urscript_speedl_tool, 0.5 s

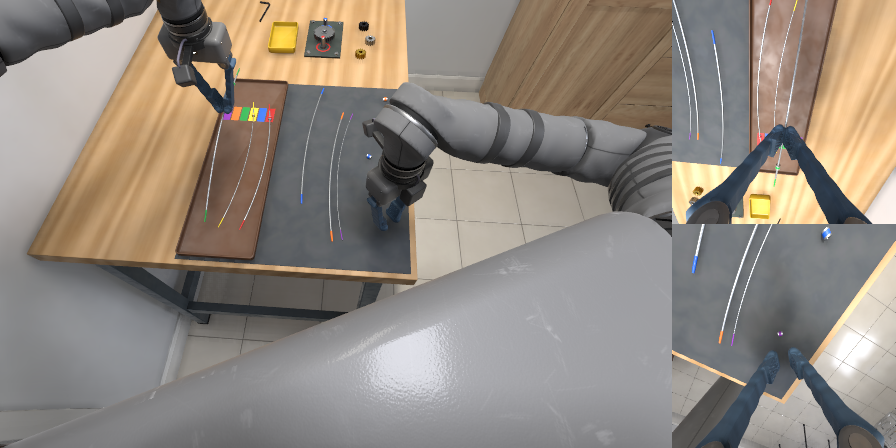R 98 567 311, 0 100 0, 81 0 58, 15. L -222 479 520, 1 100 9, -99 0 12, 0. Camera 605, 0 89 47, 100 0 0

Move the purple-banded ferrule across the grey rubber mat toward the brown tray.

speedl(in_tool([0.008, 0.000, 0.003, 0.00, 0.00, 0.00]), a=5) # right
rq_move(224) # right
speedl(in_tool([-0.003, 0.001, 0.054, 0.00, 0.02, -0.04]), a=5) # left
rq_move(255) # left
